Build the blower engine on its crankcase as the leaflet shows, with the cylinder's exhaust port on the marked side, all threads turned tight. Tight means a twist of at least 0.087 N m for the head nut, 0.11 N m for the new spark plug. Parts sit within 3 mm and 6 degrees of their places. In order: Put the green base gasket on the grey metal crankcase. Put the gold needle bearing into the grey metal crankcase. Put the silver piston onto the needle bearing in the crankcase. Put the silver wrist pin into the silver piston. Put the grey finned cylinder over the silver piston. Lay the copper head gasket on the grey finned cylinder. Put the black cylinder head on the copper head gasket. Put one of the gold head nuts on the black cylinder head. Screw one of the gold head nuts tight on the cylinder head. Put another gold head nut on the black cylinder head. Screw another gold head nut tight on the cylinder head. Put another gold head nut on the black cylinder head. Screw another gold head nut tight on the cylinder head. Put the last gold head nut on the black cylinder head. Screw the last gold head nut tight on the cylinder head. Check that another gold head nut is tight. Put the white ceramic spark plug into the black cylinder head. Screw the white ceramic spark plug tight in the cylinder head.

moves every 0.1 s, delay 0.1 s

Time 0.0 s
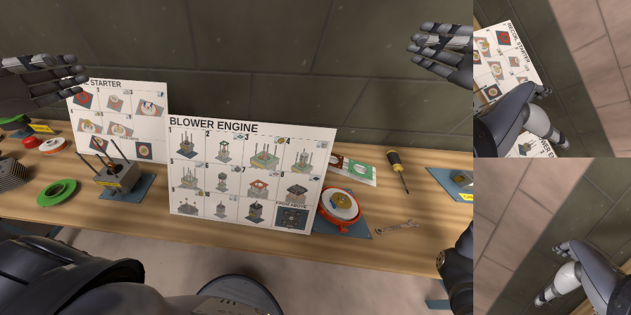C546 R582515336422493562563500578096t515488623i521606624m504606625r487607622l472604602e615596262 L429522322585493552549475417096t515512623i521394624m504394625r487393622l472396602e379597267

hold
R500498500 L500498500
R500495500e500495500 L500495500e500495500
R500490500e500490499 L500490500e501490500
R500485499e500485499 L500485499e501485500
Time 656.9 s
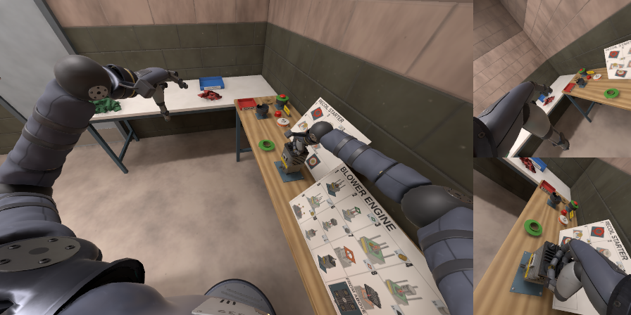C546 R570633385500600500504500600002t519534607i519556608m507545570r490541562l478541556e600577287 L453560365517588544469547417096t515513623i524394624m506394626r490460566l478461560e382579293

Rt498498499i502503499
Rt493500500i506500500
Rt490502501i508498500
Rt491502500i507497500
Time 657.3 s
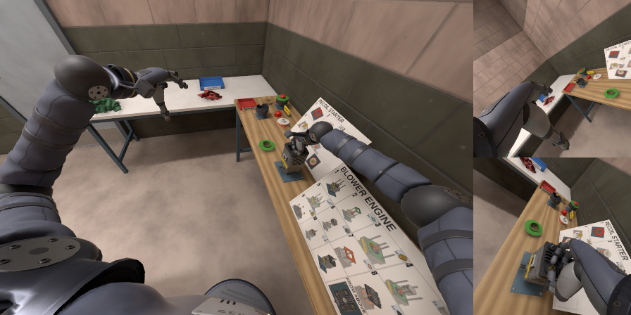C546 R570633385501600500504500600005t515532606i523560608m507545570r490541562l478541556e600577287 L453560365517588544469547417096t515513623i524394624m506394626r490460566l478461560e382579293

Rt496503499i502495499
Rt502506499i498493498
Rt505508499i496492498
Rt506506499i496494498
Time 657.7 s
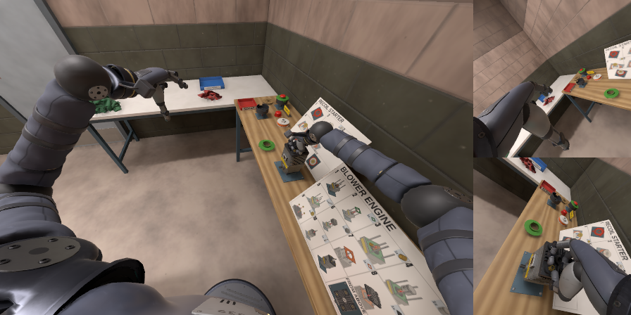C546 R570633385501600500504500600000t510537606i526554607m507545570r490541562l478541556e600577287 L453560365517588544469547417096t515513623i524394624m506394626r490460566l478461560e382579293

hold
Rt505504498
Rt505504498i496495497
Rt505504497i496495496
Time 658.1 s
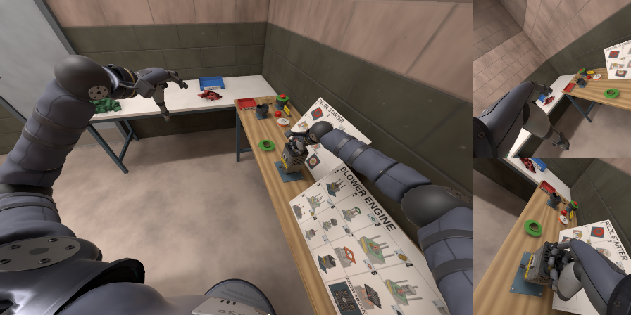C546 R570633385501600500504500600000t512537607i525554609m507545570r490541562l478541556e600577287 L453560365517588544469547417096t515513623i524394624m506394626r490460566l478461560e382579293

Rt506504497
Rt506505497i498495496
Ri499495497
hold
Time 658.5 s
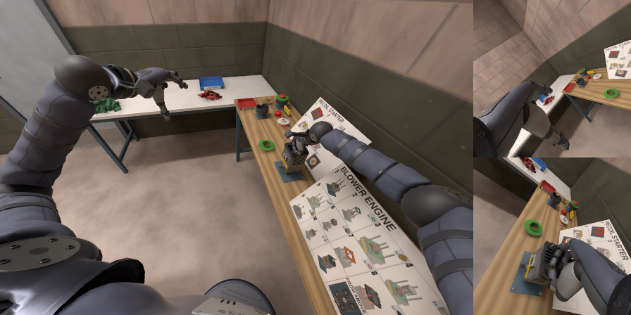C546 R570633385501600500504500600000t516535606i520555608m507545570r490541562l478541556e600577287 L453560365517588544469547417096t515513623i524394624m506394626r490460566l478461560e382579293

Rt502499500i499501500
Rt502498500i499503500
Rt502497500i499505500
Rt500498499i501504499
